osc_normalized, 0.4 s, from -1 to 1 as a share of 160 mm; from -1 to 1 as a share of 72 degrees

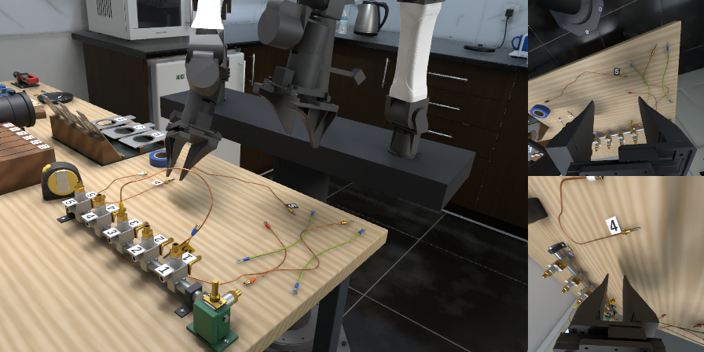R 492 -2 51, 54 17 -83, -76 53 -39, 25. L 354 199 149, 21 -7 -97, 31 95 0, 75. Camera 1013 584 419, -74 -52 -43, -60 80 6

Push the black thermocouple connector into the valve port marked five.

[-0.556, -0.351, 0.007, -0.307, 0.311, 0.244, 0.34, 0.000, 0.000, 0.000, 0.000, 0.000, 0.000, -1.00]
